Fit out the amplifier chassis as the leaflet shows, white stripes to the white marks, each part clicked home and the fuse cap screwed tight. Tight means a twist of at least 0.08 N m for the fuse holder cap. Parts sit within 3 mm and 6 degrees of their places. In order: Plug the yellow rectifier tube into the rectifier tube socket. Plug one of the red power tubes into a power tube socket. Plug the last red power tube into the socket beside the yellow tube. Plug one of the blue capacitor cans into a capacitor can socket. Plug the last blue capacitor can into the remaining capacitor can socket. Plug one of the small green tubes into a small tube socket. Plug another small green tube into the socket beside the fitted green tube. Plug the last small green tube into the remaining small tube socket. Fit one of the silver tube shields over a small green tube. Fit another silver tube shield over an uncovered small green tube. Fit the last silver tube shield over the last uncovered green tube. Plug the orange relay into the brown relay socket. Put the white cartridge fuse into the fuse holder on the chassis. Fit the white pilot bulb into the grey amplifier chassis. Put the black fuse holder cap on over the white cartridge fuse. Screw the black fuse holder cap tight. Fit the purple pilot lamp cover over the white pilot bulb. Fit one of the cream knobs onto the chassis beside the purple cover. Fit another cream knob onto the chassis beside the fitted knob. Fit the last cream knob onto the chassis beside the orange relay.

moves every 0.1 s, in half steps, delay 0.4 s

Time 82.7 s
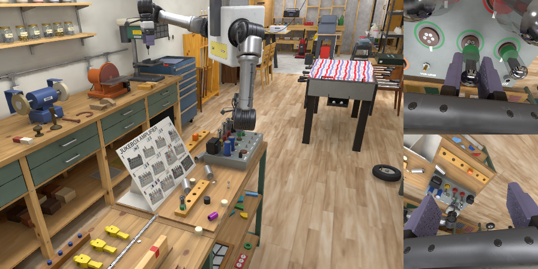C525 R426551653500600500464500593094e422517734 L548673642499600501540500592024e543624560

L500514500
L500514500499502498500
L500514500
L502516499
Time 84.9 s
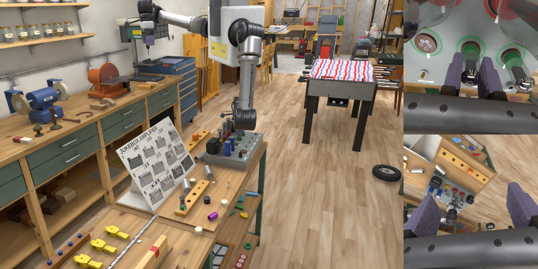C525 R426551653500600500464500593094e422517734 L548678642500600500541500591024e544624560

hold
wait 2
L500490500
L500474500e496500500
L498458496e494498496
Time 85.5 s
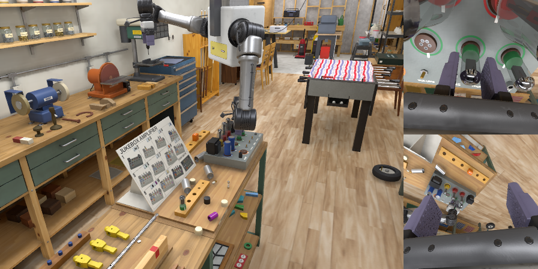C525 R426551653500600500464500593094e422517734 L548677642500600500541500591038e544624560

L497446493e492496493
L485446467500498500500e491486469
L466456428e485466428
L445472391498496501500e483444394
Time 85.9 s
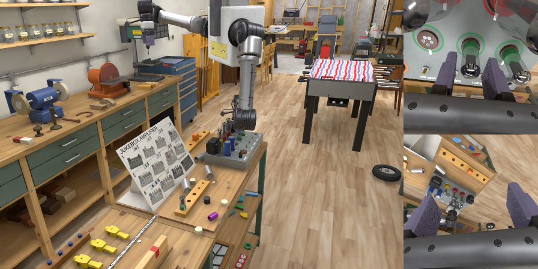C525 R426551653500600500464500593094e422517734 L548674642500600500541500591038e543624560

L436486375e486426379
L435496374500496500500e493414381
L436502371e502406387
L433504370500496500500e509400397
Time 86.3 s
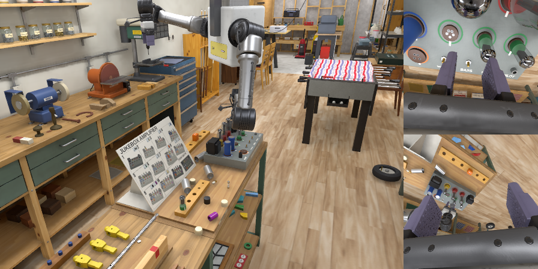C525 R426551653500600500464500593094e422517734 L543664632500600500540500592038e541621553

L435504374e514400413
L435504374500496500500e518404426
L437506373e521410438
L437506373
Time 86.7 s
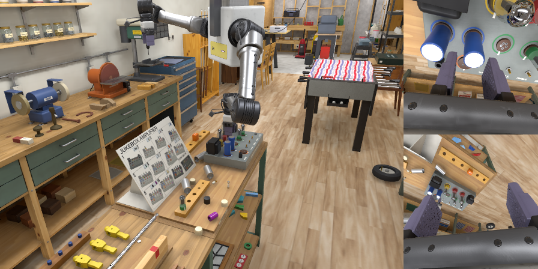C525 R426551653500600500464500593094e422517734 L528663602500600500537500593038e540599523

L435506374500496500500
L433506370
L436506371498496501500
L435504374
